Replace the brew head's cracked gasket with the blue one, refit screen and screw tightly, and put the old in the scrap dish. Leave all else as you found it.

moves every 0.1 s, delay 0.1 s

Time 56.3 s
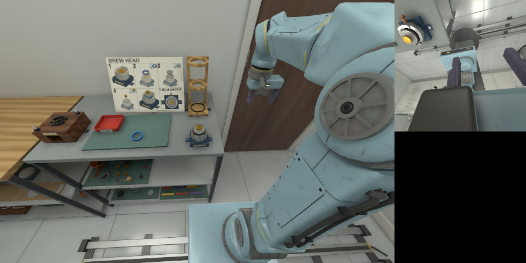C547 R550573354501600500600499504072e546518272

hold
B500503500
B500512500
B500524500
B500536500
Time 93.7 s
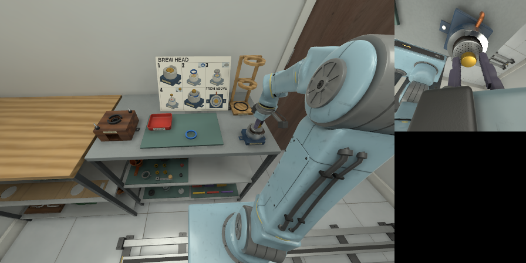C547 R568607356500600500583500556032e550520285

R498500507499550500500
R500500507500547500500
R502500505500542500500
R503500503500533500500
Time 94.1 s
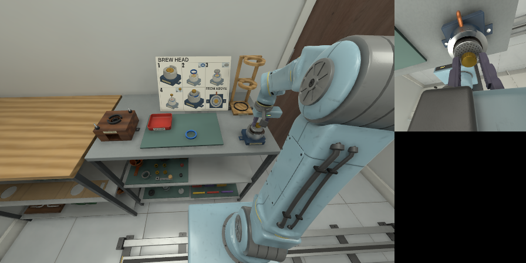C547 R567607358500600500599500486032e549521287

R502500502500518500500
R501500500500505500500
hold
hold
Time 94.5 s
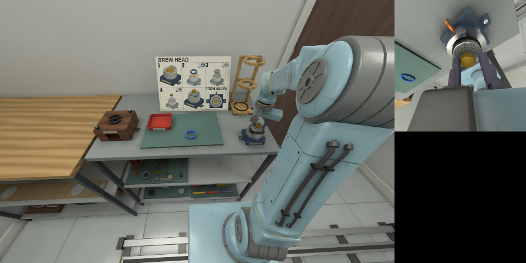C547 R568607359500600500590500457032e549521288

R500500499500486500468
R500500497500471500500
R500500495500460500500
R500500494500453500500
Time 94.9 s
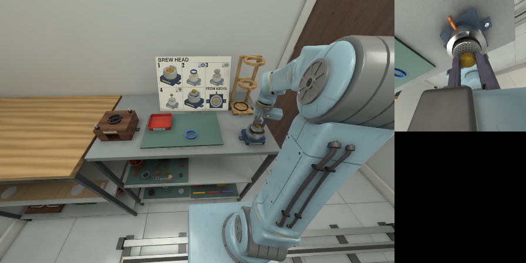C547 R568607359500600500597500476025e550521288

R501501494500450500500
R502501494501450500500
R503501495501450500500
R504501496500451500500
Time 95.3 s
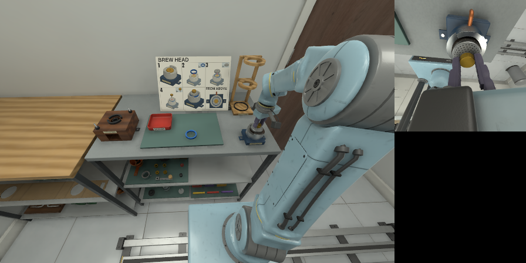C547 R568607357500600500593500537024e550520285

R505501496500451500500
R505501497500452500500
R505501498500457500500
R505501499500464500500
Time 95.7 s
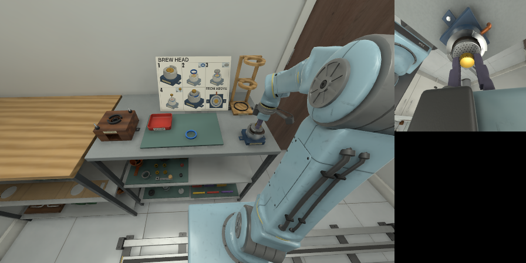C547 R569607355500600500544500590023e551520284

R504501499501477500500
hold
hold
R500500500500500500500
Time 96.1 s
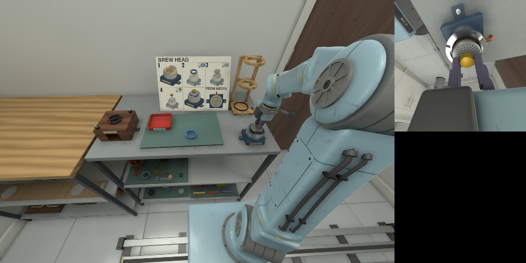C547 R571607355500600501501499600023e552520284

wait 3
R500500500500500500540
R500500500500500500540
R500500500500501500540
R500500500500501500540
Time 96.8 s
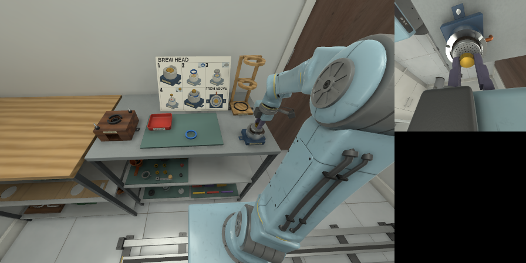C547 R571607355500600501501499600023e552520284

R500500500500500500540
R500500500500500500540
R500500500500500500538
hold
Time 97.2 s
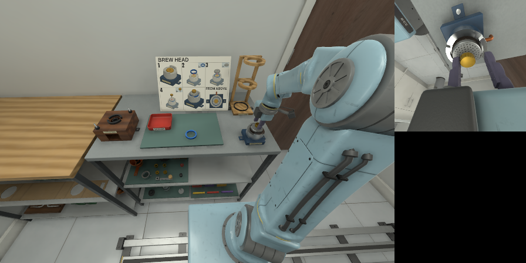C547 R571607355500600501501499600041e552520284

hold
hold
hold
R498501495499509500500
R495501486499524500500
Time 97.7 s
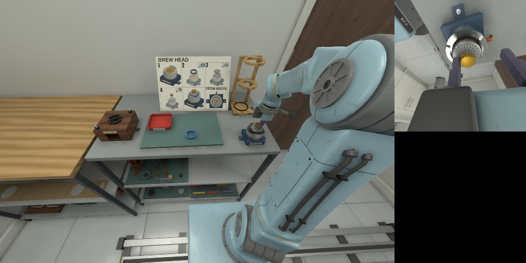C547 R571607355500600501501499600067e552520284

R491501486500536500500
R489501496500542500500
R490502505499543500500
R491502507499540500500
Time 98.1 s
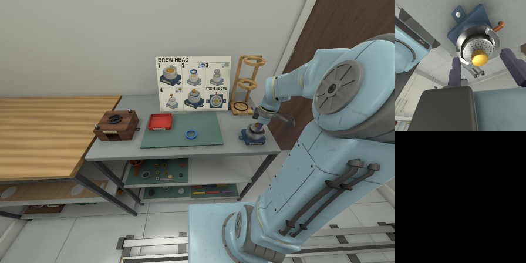C547 R567608351500600500546500589067e550519280

R493502506500533500500
R496505505500523500500
R498507503500512500500
R499509501500505500500
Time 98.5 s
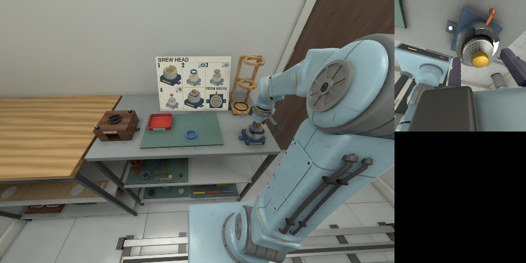C547 R564609353500600500583500556067e550520283

R500508500
R501507500
R500505500
hold
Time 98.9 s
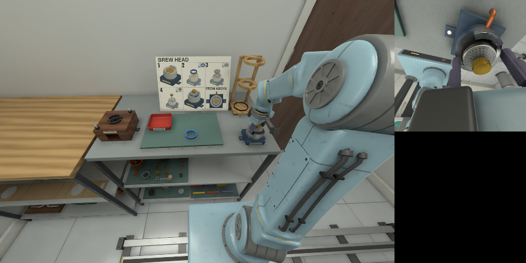C547 R564613354500600500585500552067e550520285

hold
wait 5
R501500501499500500487
R502500502
hold
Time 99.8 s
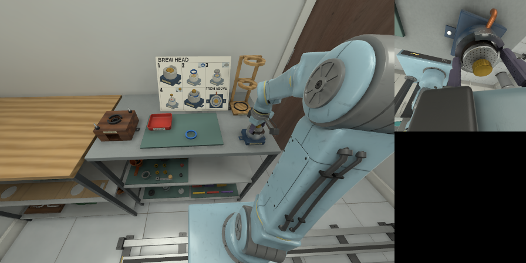C547 R564613354500600500585500553067e550520285

hold
hold
hold
R500500500500500500495
hold
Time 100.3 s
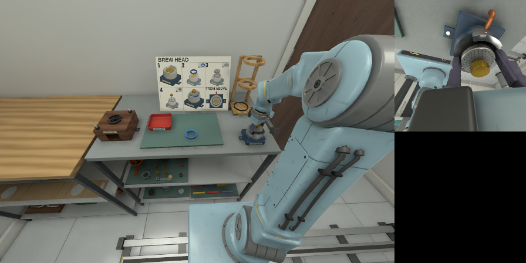C547 R565613354500600499585500553057e550520286

hold
R500499500
R500496500
R500495500
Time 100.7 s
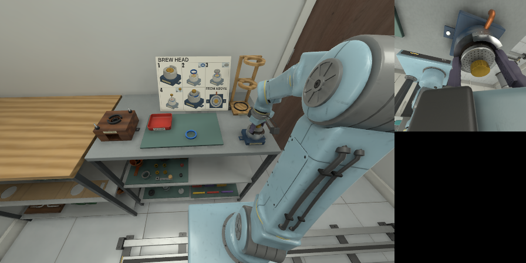C547 R565613354500600499585501553057e550520286

R500495500
R500495500
R500494500
R500494500
